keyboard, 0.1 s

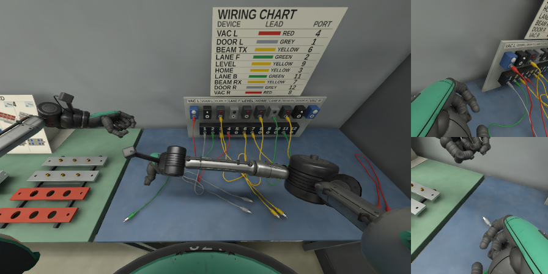R -210 453 242, -52 81 -26, -21 17 96, 12, tips 17 28 106, 17 66 108, 6 44 74, -10 40 66, -21 39 59. L -289 371 392, 73 65 -22, -24 -5 -97, 11, tips 18 -28 106, 17 -65 108, 6 -43 74, -10 -40 66, -21 -39 60. Base. Head 0 45. Camera 595, 0 72 70, 100 0 0

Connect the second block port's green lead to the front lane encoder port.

R> a9 f7 s12 i2 q5
